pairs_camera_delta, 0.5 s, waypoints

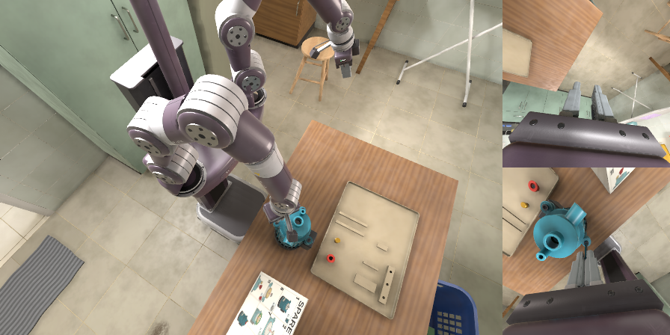R 89 159 735, 4 45 89, -91 38 -15, 5. L 344 -349 815, 46 32 83, 13 -95 29, 24. Base. Camera 1004, -3 -45 -89

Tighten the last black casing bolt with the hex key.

R: position x=-1 y=+2 z=+5 rotation rx=+1.4 ry=+15.0 rz=+29.6 grip=-5 | L: position x=+0 y=+0 z=+0 | base forward=+0 left=+0 turn_left=+0.0
